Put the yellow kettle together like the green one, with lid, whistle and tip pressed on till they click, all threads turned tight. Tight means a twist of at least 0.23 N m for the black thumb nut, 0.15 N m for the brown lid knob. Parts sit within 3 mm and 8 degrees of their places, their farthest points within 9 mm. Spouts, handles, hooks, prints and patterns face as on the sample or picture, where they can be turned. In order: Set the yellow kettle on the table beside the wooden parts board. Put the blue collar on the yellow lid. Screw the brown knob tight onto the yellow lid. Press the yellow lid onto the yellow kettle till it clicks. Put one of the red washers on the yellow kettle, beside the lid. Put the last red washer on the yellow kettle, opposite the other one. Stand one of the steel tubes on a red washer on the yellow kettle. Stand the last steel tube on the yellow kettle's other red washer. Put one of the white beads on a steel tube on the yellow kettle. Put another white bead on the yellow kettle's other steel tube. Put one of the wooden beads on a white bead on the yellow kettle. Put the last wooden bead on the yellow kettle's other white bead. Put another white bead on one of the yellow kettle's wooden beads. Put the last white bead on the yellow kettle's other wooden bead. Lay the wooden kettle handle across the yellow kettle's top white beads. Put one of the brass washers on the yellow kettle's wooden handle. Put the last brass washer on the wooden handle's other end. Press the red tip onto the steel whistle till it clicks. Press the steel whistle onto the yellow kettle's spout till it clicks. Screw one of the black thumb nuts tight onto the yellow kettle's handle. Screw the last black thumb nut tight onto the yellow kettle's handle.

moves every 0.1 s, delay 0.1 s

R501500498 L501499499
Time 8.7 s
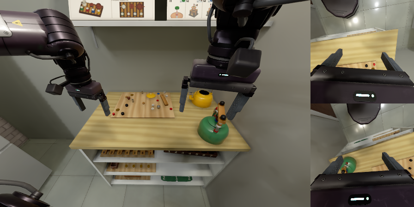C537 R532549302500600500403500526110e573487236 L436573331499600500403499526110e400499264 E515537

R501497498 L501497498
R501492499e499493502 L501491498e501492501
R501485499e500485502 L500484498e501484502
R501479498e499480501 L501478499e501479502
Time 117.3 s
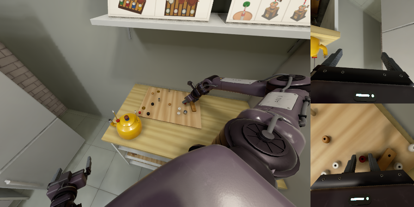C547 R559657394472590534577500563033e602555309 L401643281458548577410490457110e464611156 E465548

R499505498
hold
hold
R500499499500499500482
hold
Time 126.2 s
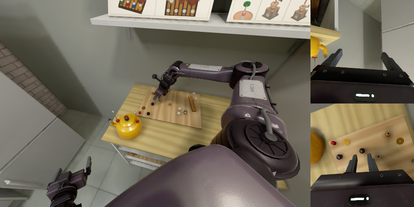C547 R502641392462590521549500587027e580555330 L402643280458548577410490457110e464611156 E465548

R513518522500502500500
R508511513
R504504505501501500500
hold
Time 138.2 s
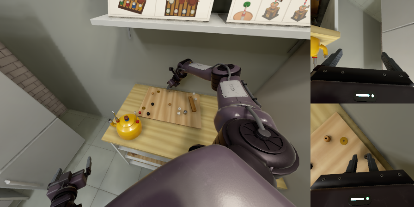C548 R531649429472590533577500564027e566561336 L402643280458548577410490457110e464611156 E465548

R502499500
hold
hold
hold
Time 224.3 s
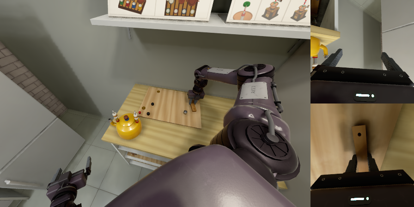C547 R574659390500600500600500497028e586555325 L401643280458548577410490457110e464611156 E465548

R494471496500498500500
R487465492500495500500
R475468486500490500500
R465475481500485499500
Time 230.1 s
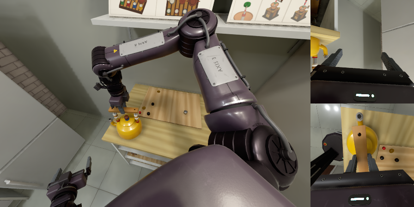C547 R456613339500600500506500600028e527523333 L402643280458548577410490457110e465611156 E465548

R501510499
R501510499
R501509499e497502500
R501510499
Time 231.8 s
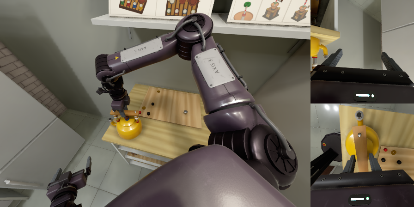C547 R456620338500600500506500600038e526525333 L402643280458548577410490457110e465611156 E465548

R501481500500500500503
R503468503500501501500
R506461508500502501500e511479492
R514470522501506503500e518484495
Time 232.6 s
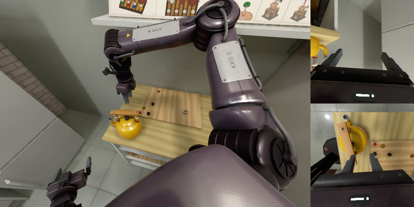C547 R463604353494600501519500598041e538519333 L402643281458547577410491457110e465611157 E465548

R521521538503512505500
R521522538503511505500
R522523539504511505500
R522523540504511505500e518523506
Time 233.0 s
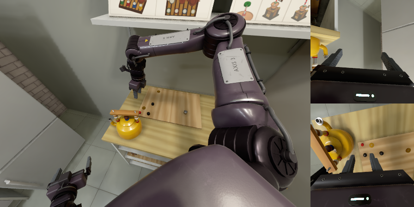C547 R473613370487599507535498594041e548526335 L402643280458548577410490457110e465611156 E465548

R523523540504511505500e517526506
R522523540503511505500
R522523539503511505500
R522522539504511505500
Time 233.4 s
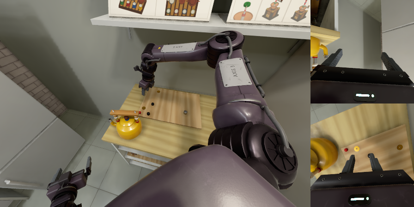C547 R483624388481597514551497586041e555536337 L402643280458548577410490457110e464611156 E465548

R522522539504511505500
R521522539504511505500
R521522539504511505500
R522522539504510505500
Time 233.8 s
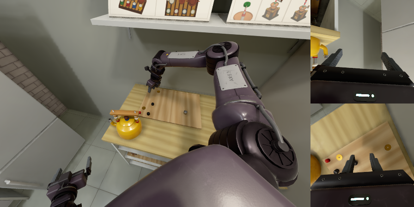C547 R493635406477595523565497576041e557544338 L402643280458548577410490457110e464611156 E465548

R522521539504510505500
R519519536503510505500
R516517531503509505500
R512512522503506503500
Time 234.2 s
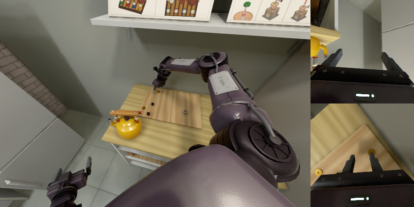C548 R503645423475592531576499565041e553552339 L402643280458548577410490457110e464611156 E465548

R507506513502504502500
R502501505
hold
hold
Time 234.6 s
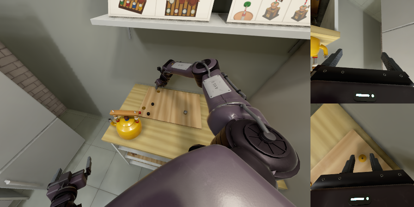C548 R507649431474590535580500560041e550558340 L402643280458548577410490457110e464611156 E465548

R500499498
hold
R500503498
R499510498
R499515498
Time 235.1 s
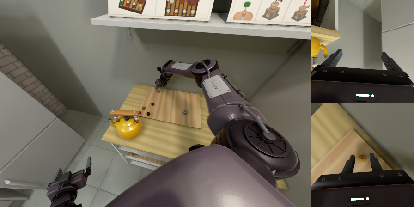C548 R507650431474590535580500560041e550558340 L402643280458548577410490457110e464611156 E465548

R499515498
R500513498
R500512498
R500508498
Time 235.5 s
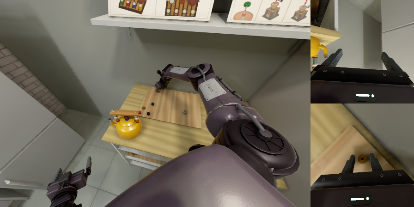C548 R506657431474590535580500560041e547563340 L402643280458548577410490457110e464611156 E465548

hold
hold
hold
R500499498500500500460
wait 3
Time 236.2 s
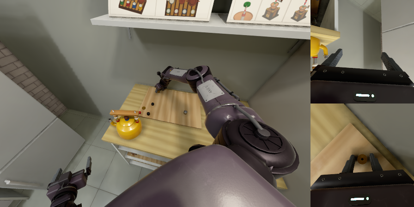C547 R506659431474590535580500560041e546564340 L402643280458548577410490457110e464611156 E465548

hold
hold
hold
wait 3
R500491499
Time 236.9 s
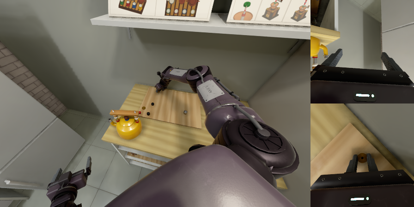C547 R506659431474590535580500560026e546564340 L402643280458548577410490457110e464611156 E465548

R499481498
R495468491
R490461482
R483465471500501500500
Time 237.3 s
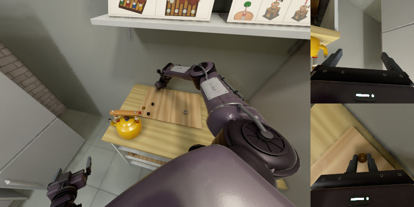C548 R505652429474590535580500560026e550559339 L402643280458548577410490457110e465611156 E465548

R476474462e518478496
R473477459
R472478458
R473479458
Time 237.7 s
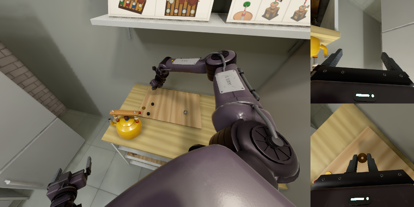C547 R496639415474590536581500559026e560549338 L402643280458547577410490457110e464611156 E465548

R474478459
R473477459
R473478459
R473478459
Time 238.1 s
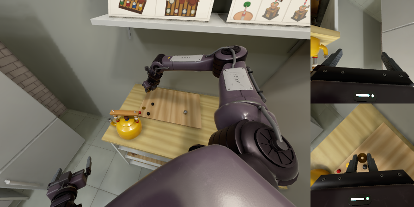C547 R484630398474590536581500559026e563544337 L402643280458548577410490457110e464611156 E465548

R473478459500501500500e486488502
R473479458e483486502
R473478459
R473477459
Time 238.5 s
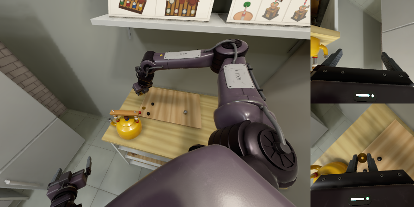C547 R472621380474590536581500558026e559539337 L402643280458548577410490457110e464611156 E465548

R474478459
R473480458
R473483458e468486499
R472488457500501499500e464486498
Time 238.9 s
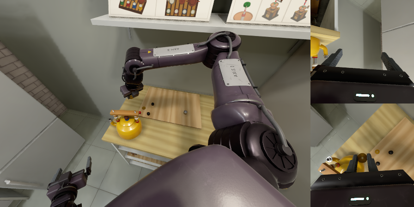C547 R459610360474590536581500558026e547533338 L402643280458548577410490457110e465611156 E465548

R472494456e461490497
R473500458e462488494
R477502463e465487491
R484502473e475491492
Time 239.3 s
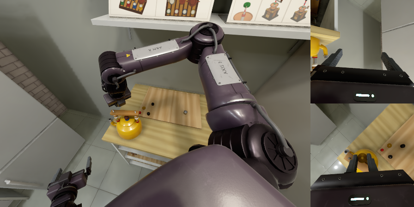C547 R448609344475590536582500557026e534529336 L402643280458548577410490457110e465611157 E465548

R491501484
R497500493499500501500
hold
hold
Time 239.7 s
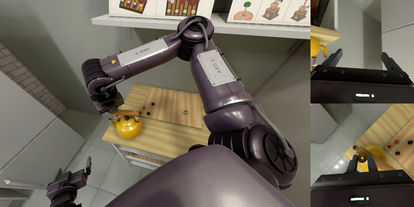C547 R443609336475590536582500557026e527526334 L402643281458547577410491457110e465611157 E465548

hold
R497501504
R493502509
R494503509
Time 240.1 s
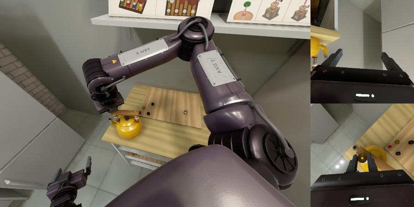C547 R442609337475590536582500557026e526526334 L402643280458547577410490457110e465611157 E465548

R497503505501500500500
R500503502
R501503500
R501504499500500500500
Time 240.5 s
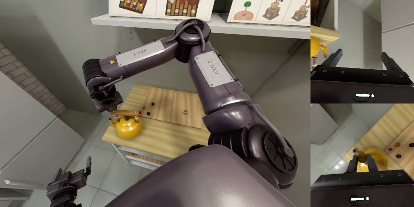C547 R440611340475590536582500557026e525528334 L402643280458548577410490457110e465611156 E465548

R501505499
hold
hold
hold
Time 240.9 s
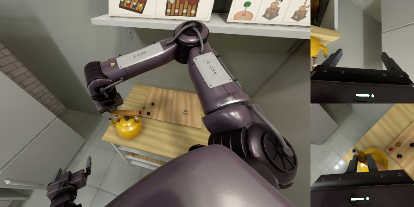C547 R440613340475590536582500557026e524529335 L402643280458548577410490457110e465611156 E465548

R501501499
R501504499
R501505499
R501504500500500500512
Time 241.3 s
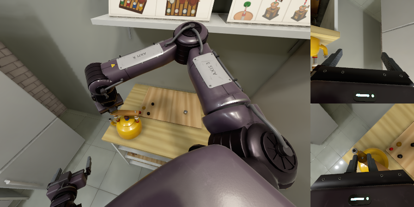C547 R440614340475590536582500557026e524529335 L402643280458548577410490457110e465611157 E465548

R501502500
hold
hold
hold
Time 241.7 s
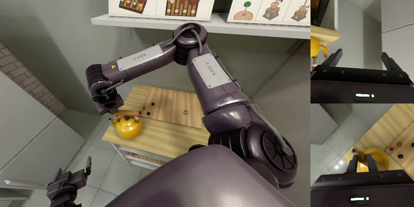C547 R440615340475590536582500557029e524530335 L402643280458548577410490457110e465611156 E465548

hold
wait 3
R501492499
R502485501500500500503
R510480510
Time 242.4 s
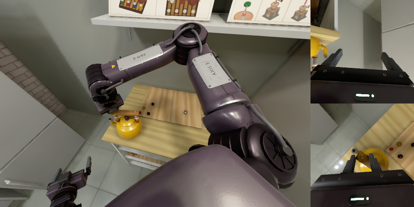C547 R440614340475590536582500557038e524529335 L402643280458548577410490457110e465611156 E465548

R519481521
R527491530e532498505
R531504534e533503505
R529516534
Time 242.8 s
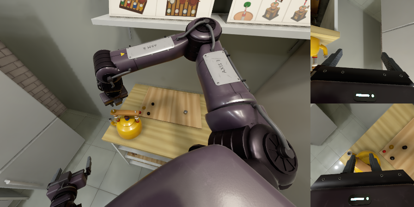C547 R449608350475590536582500557038e538528336 L402643280458547577410491457110e465611157 E465548

R527525532
R524532528
R522535524
R521536523
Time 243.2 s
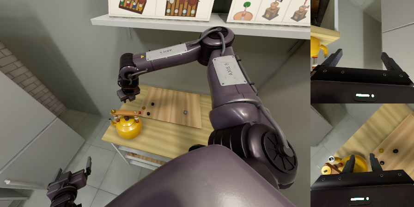C547 R459618363475590536582500557041e546533338 L402643280458548577410490457110e464611156 E465548

R520536523
R520537523e509517502
R521536523e509515501
R519532521e506514501
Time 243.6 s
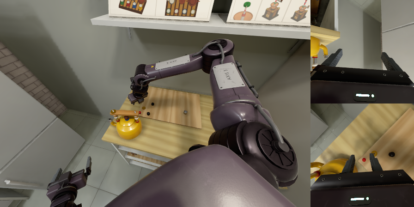C547 R469637375475590536582500557041e553543339 L402643280458548577410490457110e464611156 E465548

R516528518e504514501
R511520512e500509501
R507512506e500504500
R503504502e500502500
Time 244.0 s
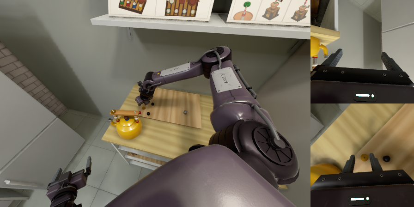C547 R475648382475590536582500557041e554547339 L402643280458548577410490457110e464611156 E465548

Re500502500
R500499499
hold
hold
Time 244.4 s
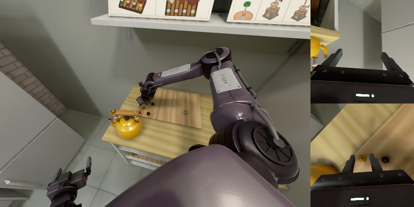C547 R476649383475590536582500557041e555547339 L402643280458548577410490457110e465611156 E465548

hold
hold
R499499498
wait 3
R500507499e498508501
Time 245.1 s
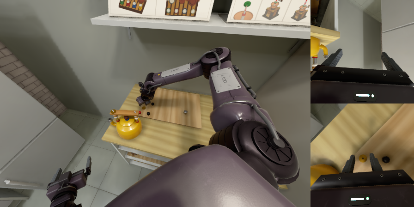C547 R475649382475590536582500557041e555547339 L402643280458548577410490457110e465611156 E465548

R500514499e500515500
R501517499
R501515499
R500513498
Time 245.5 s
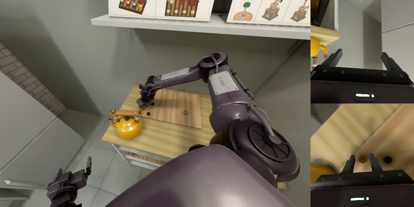C547 R476655382475590536582500557041e554552340 L402643280458548577410490457110e464611156 E465548

R500510499
R500505499
hold
R500499499
